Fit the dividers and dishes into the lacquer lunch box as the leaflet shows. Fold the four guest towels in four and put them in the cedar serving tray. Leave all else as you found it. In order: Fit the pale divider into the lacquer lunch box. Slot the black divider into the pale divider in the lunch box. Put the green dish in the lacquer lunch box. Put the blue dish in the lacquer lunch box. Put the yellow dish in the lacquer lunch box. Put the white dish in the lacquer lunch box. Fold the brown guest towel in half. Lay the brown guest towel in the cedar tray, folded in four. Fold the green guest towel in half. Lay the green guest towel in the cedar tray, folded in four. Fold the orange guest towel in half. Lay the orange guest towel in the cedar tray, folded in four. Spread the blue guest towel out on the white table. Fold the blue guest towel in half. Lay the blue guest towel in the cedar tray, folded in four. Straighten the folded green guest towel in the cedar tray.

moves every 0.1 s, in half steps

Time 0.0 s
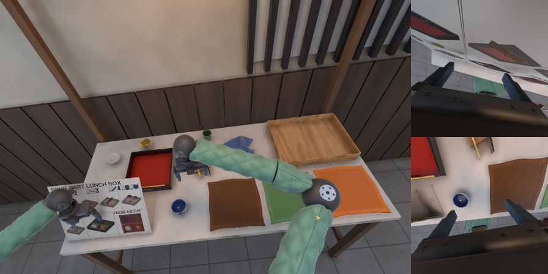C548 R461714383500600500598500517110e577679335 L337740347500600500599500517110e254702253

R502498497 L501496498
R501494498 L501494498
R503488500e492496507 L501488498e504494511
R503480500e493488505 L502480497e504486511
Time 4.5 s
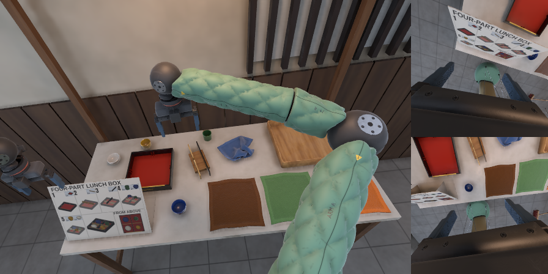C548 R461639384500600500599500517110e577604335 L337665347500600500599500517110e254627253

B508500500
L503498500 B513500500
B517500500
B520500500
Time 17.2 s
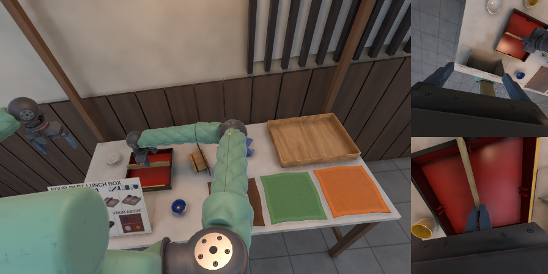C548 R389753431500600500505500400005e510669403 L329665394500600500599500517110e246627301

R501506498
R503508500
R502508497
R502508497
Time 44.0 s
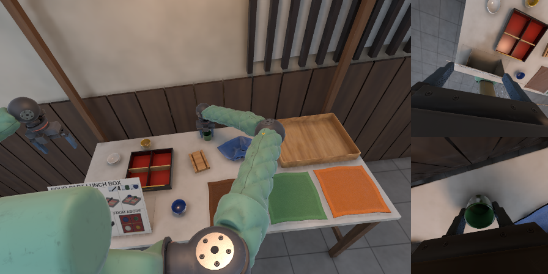C548 R473764490500600500600500505057e545664395 L329665394500600500599500517110e246627300

R501428498e497470508
R497416495
R475422483
R450448463499500502500
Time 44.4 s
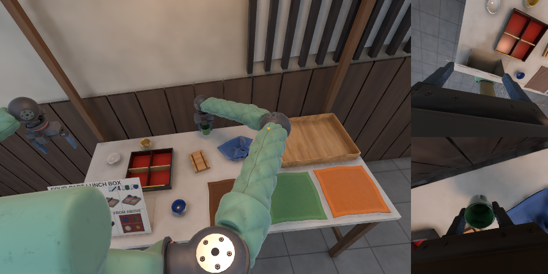C548 R470749489500600501600500505057e549655395 L329665394500600500599500517110e246627300

R430476453
R424490451
R421498448
R420498447
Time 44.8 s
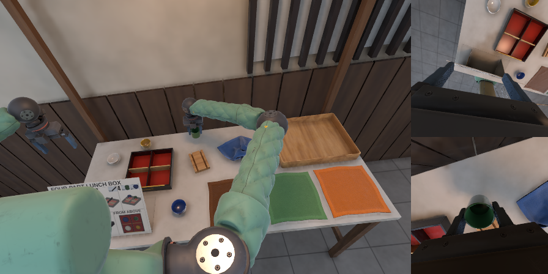C548 R454746479500600500600500505057e545655396 L329665394500600500599500517110e246627300

R421496445
R421496445
R424496448e447506519
R420498447
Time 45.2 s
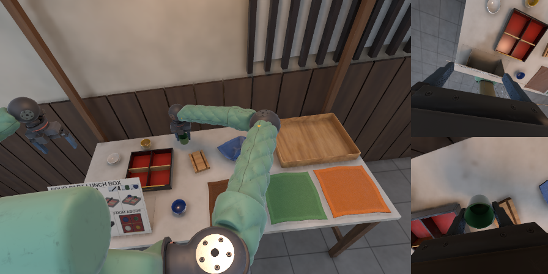C548 R437746468500600500600500505057e539655399 L329665394500600500599500517110e246627300

R421496448
R421498448
R423496449
R421498445
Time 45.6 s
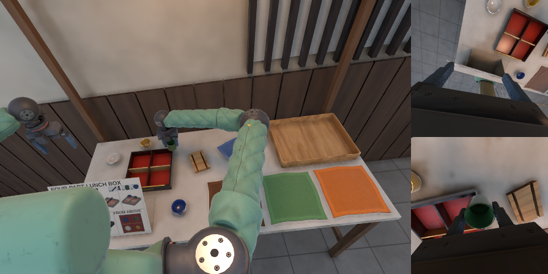C548 R419746457500600500600500505057e529656402 L329665394500600500599500517110e246627300

R426502449
R427514450
R455544467
R478570483
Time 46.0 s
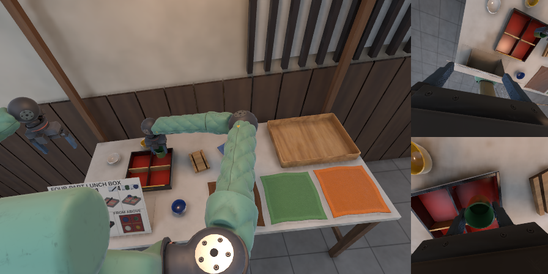C548 R405751448500600500600500505057e519660404 L329665394500600500599500517110e246627301

R497566495
R501542498
R504518498
R502504497
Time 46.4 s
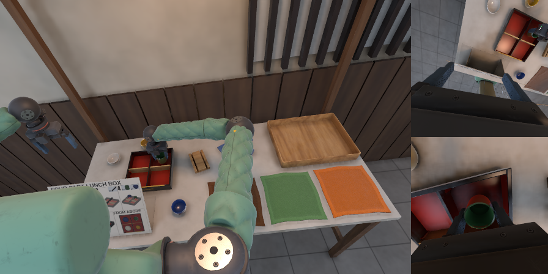C548 R404762448500600500600500505057e517666403 L329665395500600500599500517110e246627301

hold
hold
hold
R501500498
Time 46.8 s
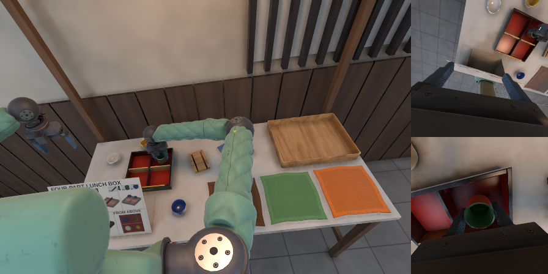C548 R404762448500600500600500505057e517666403 L329665394500600500599500517110e246627300

R501502498
R501502498
R501502498
R502504497
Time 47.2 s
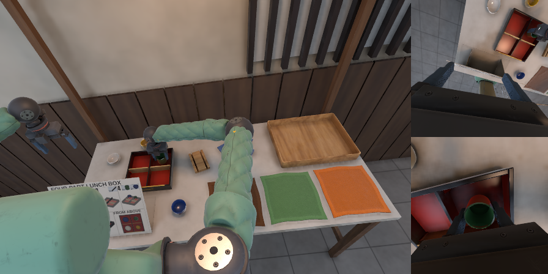C548 R404763448500600500600500505057e516666403 L329665394500600500599500517110e246627301

R502504497
R501504498
R501502498498500499500
R502496497500500500500
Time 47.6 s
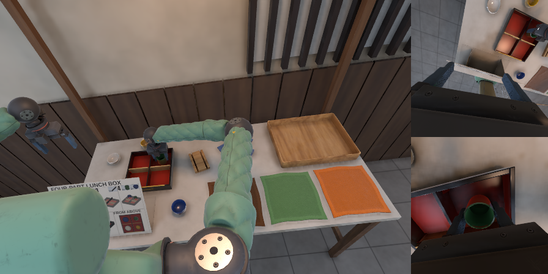C548 R404764448500600500600500505057e516667403 L329665394500600500599500517110e246627301

hold
R503496500
hold
hold
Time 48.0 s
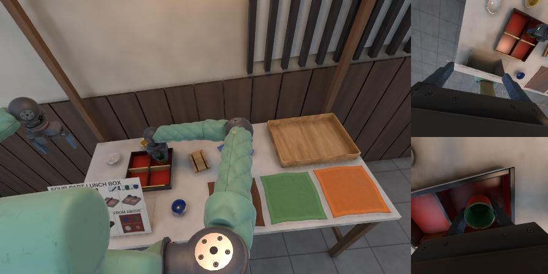C548 R404764448500600500600500505057e516667403 L329665394500600500599500517110e246627301

hold
R501496498500500500517
hold
hold
hold
